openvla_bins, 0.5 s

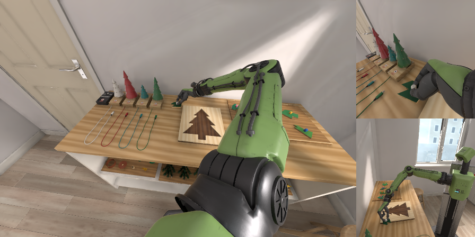R -1 -106 775, -62 69 38, -27 -64 72, 2, tips 15 35 124, 16 59 125, 6 45 62, -10 43 55. Base. Head -49 46. Camera 561, 0 -70 -72

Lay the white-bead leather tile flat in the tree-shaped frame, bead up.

128 128 131 128 129 128 1 128 128 128 128 128 128 128 128 128 128 128 128 99 128 131 128 128
